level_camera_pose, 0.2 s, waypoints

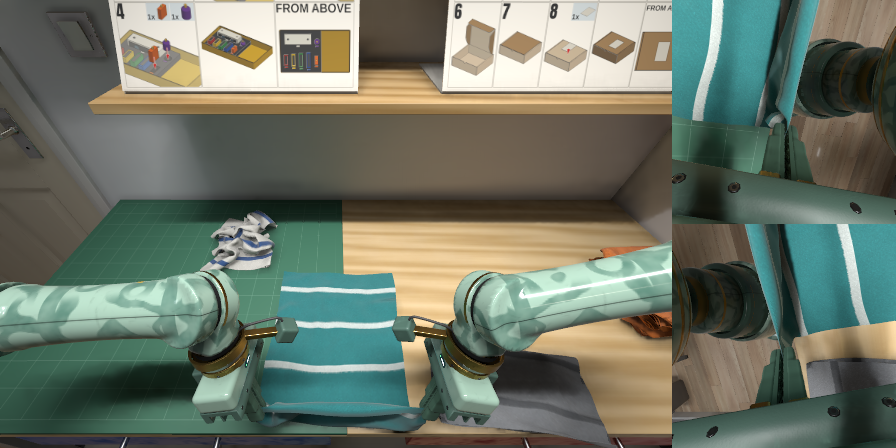R 139 488 122, -22 95 -24, 2 25 97, 2. L -118 489 122, 20 95 -26, -1 -26 -97, 2. Base. Head 0 43. Camera 1369, 0 68 73, 100 0 0
R535622281478595476502525597002 L470622280520595474499474403002 B500500500 E500500

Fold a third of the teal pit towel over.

R535622283479595476502525597003 L470622283520595474499474403003 E501504
